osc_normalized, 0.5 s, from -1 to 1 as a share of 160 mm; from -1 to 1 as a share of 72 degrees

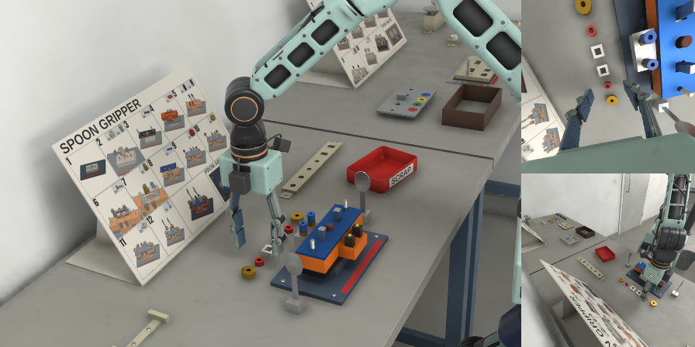R 548 98 53, 0 0 -100, -98 18 0, 68. Base. Camera 122 1139 814, 32 -82 -48, -94 -32 -8

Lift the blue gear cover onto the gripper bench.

[-0.375, 0.018, 0.457, 0.000, 0.000, 0.000, 0.01, 0.000, 0.000, 0.000]
